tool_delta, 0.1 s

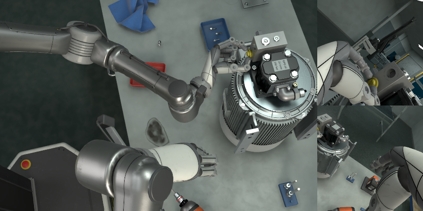R 3 817 155, 0 100 0, 98 0 22, 104, tips 9 -10 133, 25 112 135, 7 113 135, -11 113 131. L 207 1060 515, 98 1 19, 19 3 -98, 8, tips 17 -33 123, 19 -67 124, 7 -49 68, -11 -47 60. Camera 1492, -4 94 33, 100 4 0

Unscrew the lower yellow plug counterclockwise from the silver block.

R500500500500500500500 L502501501500500449492t502485495i501511495m500500500r500500500
